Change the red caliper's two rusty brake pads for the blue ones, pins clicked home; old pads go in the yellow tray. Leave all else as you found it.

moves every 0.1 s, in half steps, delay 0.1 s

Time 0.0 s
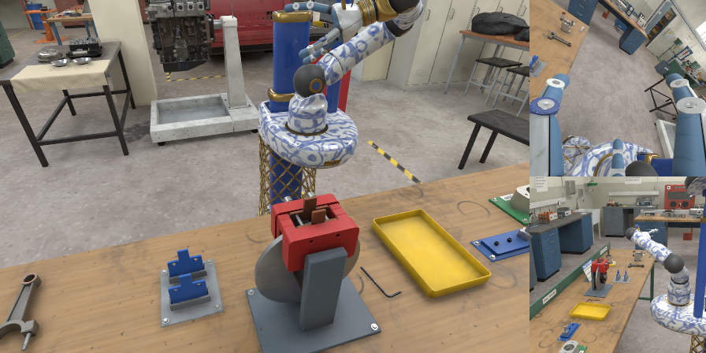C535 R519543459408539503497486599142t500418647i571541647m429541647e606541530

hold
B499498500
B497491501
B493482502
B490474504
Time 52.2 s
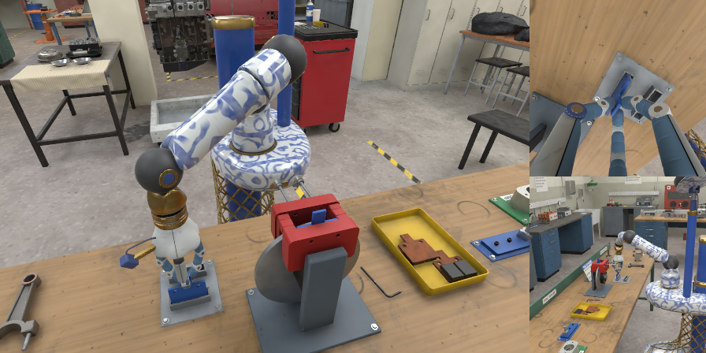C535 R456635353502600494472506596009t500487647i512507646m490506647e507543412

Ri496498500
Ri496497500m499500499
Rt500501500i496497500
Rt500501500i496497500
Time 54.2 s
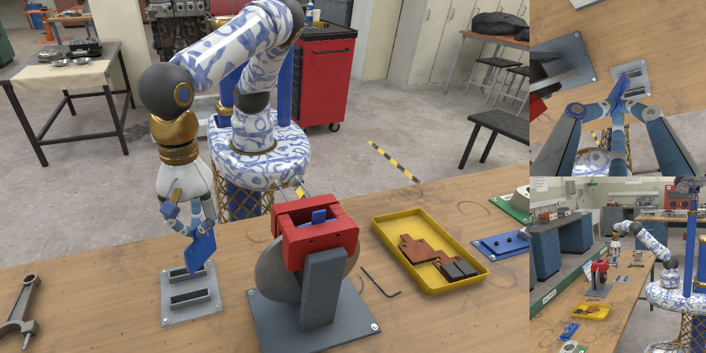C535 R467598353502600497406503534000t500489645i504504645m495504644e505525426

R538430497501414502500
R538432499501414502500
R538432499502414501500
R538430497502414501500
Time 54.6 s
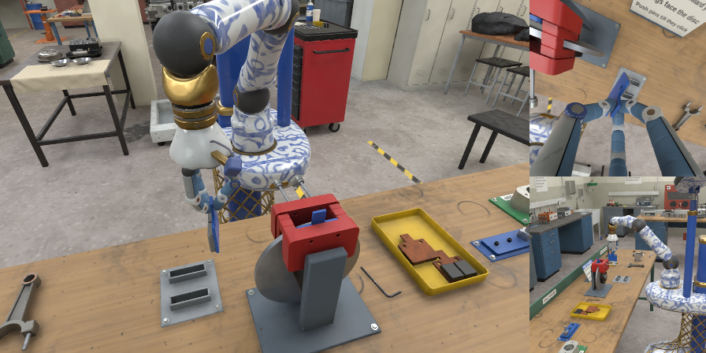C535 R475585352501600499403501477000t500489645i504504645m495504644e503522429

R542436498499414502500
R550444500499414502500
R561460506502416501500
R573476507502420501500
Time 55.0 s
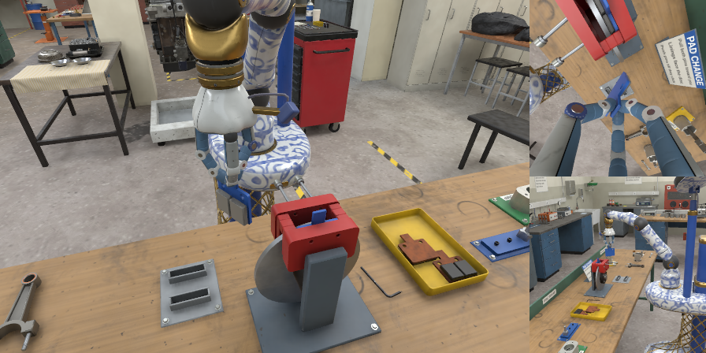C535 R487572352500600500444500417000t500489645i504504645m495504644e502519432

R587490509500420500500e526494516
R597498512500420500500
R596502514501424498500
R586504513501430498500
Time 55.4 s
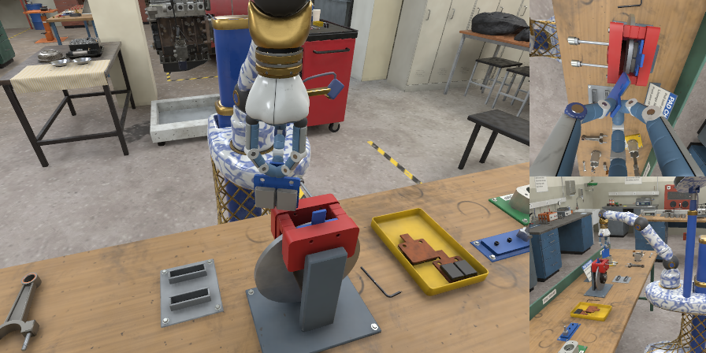C535 R507571354500600500500500400000t500489645i504504645m495504644e507518436

R564502509501446498500
R542500506500466500500
R518500503500486500500
hold
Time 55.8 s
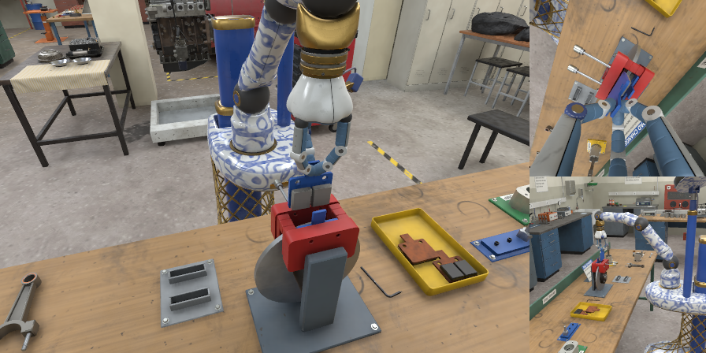C535 R517571356500600500528500404000t500489645i504504645m495504644e509518436

R500498500501500498500
hold
hold
hold
R501506496501500502500
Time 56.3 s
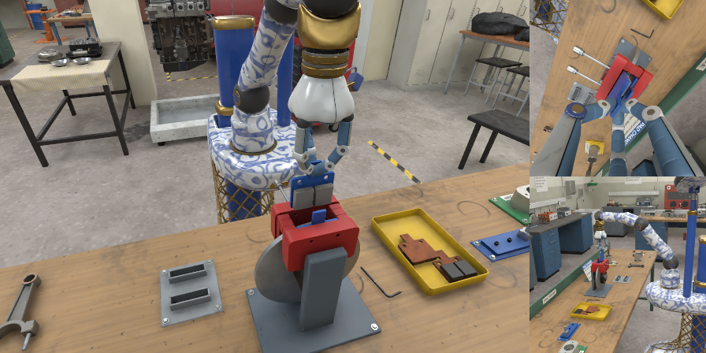C535 R518571356501600500529500404000t500489645i504504645m495504644e509518436

R502512492501498502500
R502514494502498501500
R500514500502500501500
R498510506504500501500
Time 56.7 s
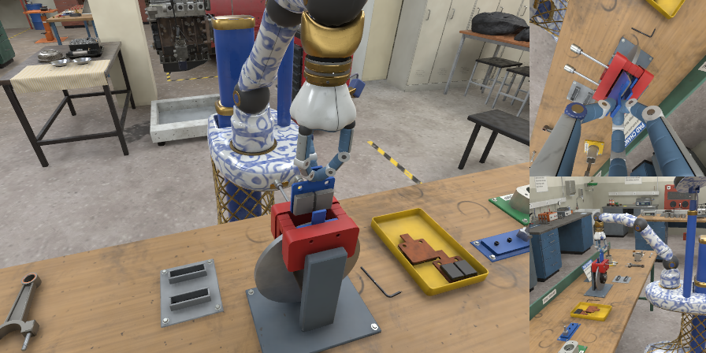C535 R518574355499600501530501405000t500489645i504504645m495504644e510519435

R498506508508500502500
R498508506508500502500
R499516502
R499526502
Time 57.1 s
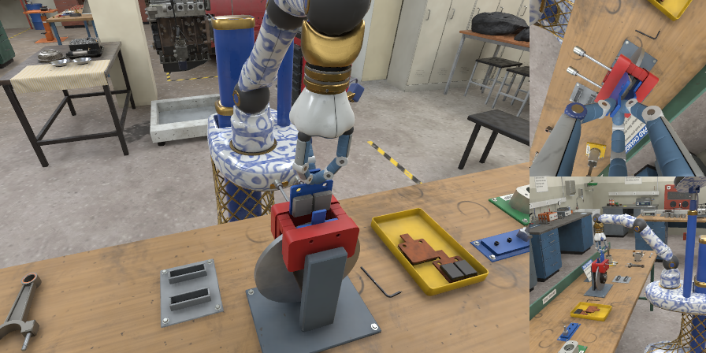C535 R518576356498600505530506405000t500489645i504504645m495504644e511520433

R499530502500500500500
R499536504496500499500
R499540504492500498500
R499540504490500497500
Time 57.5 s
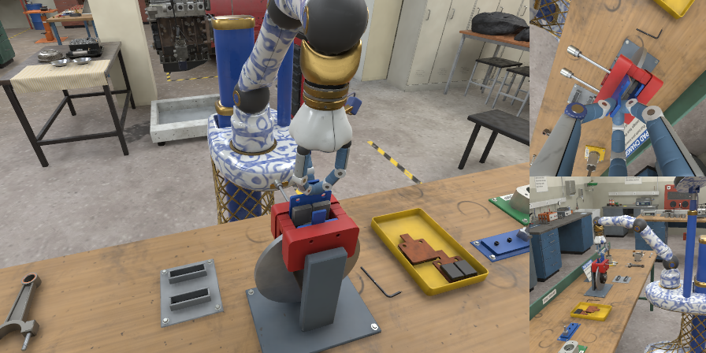C535 R517583356499600503530503405000t500489645i504504645m495504644e511519436

R501538502492500498500
R501530502494500498500
R500524500496500499500
R500512500
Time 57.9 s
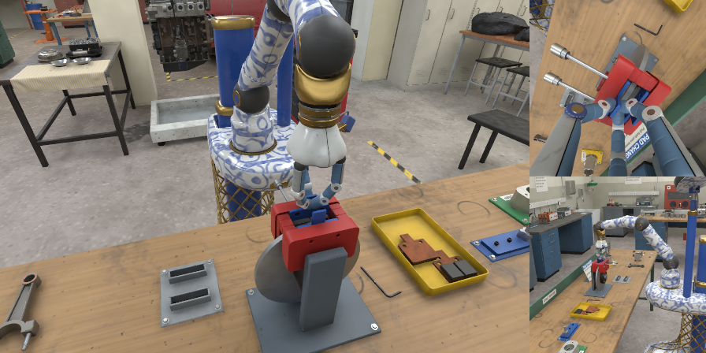C535 R517590357500600498530498404000t500489645i504504645m495504644e511517438

Rm534480464
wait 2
Rt500517490i479487483m520488485
R502506499t500499500i499500500m501500500
R502504499i501500500m499500500
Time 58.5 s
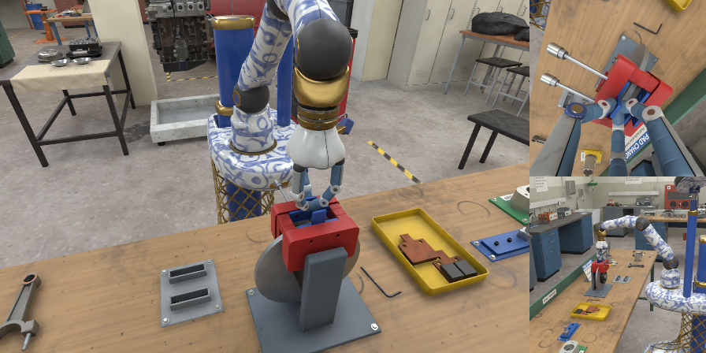C535 R517590357500600497530497404000t500489645i504504645m494504644e511517439

R500502500t500499500i501500500m499500500
R500494500t500499499i501500499m499500499
R500484500t500498499i501501499m499501499
R498472501498500501500t500492500i511505499m493503500
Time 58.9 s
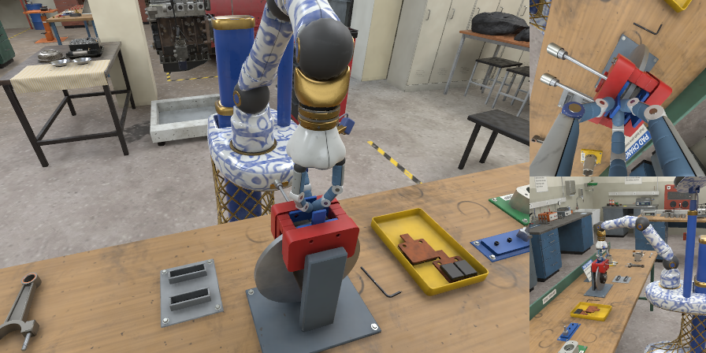C535 R518589357500600498530498405006t500486645i507506646m492506644e511517439

R498466501t500490501i513506500m492504501
R498476501t500494501i510504501m492504502e489496503
Rt500500501e478496498
Ri501500501e470494495
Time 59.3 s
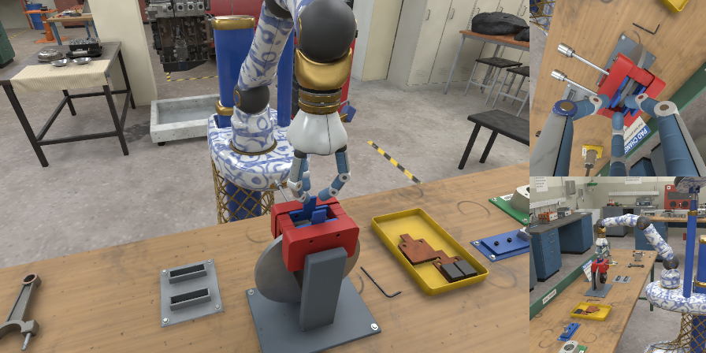C535 R517585357500600496530497405025t500478646i517511646m484509646e509516440

Re470494495
Re470496495
R499496502494502498500t500504500i496498500m503498500
R496488505487502496500
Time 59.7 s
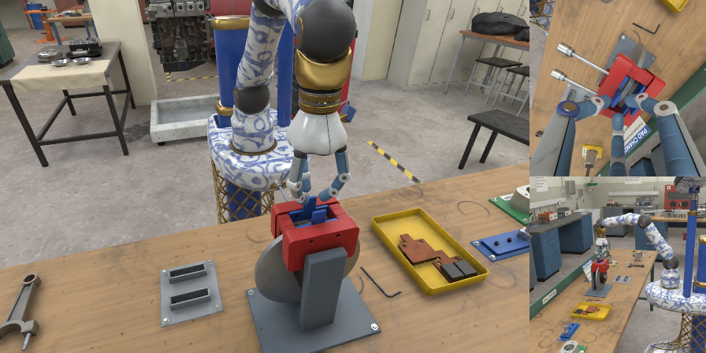C535 R517584357500600495529495404023t500480646i517510646m483510646e502514440

R498486508477500493500t500504500i496498500
R497494510471502491500t500504500i496497500m503498500
R497500512467502490500t500504500i496497500m503498500
R499500510465502490500t500504500i496497500m503498500
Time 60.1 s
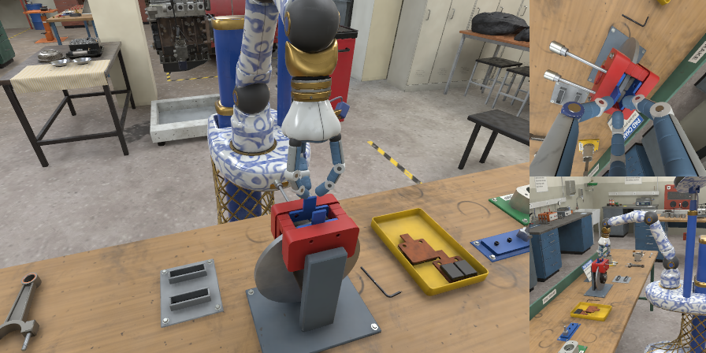C535 R517583358506597475527474407013t500486646i513507647m487508646e498507453

R499500510465502490500t500504500i496498500m503498500
R497500510465502490500t500504500i496498500m503498500
R497500510465502490500t500504500i496498500m504498500
R497502510465502490500t500504500i495497500m504498500
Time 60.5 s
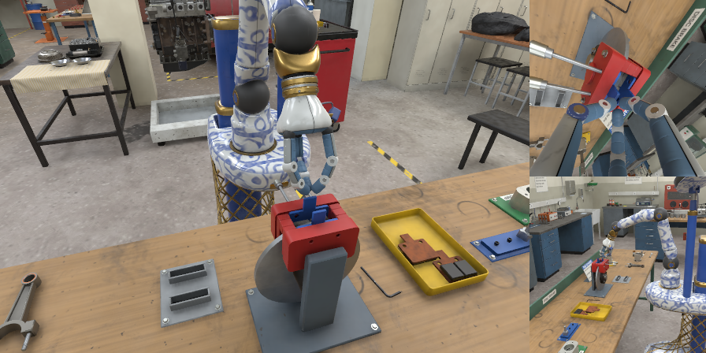C535 R517583359512586450523449417004t500491646i508505647m490506646e492502466

R499504510465502490500t500504500i495497500m504498500
R497502510465502490500t500504500m504498500
R497502510467502492500t500502500i498499499m503498500
R498502508469502491500t500505498i493496496m505497497
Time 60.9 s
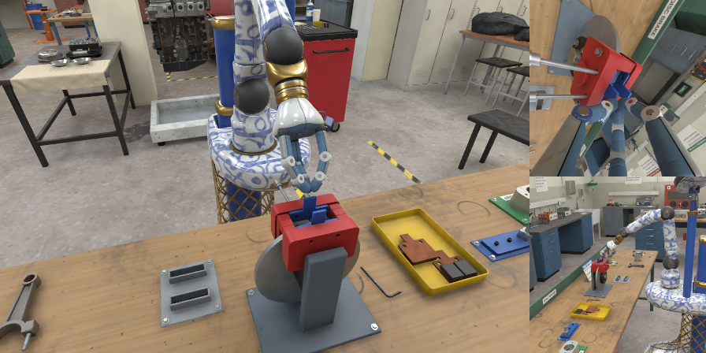C535 R516583361517569430517428433000t500493648i507504648m493505648e488501475

R500502506475500493500t500506497m506496496
R501500504483500495500
R501500502488502497500m505497497
Ri493495496
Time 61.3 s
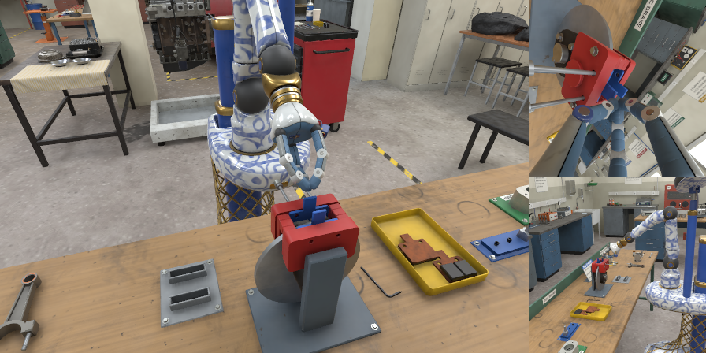C535 R516583362520558421513418444000t500493647i506504648m493504647e488501477

R500500500
hold
hold
Rt500504497i493496496
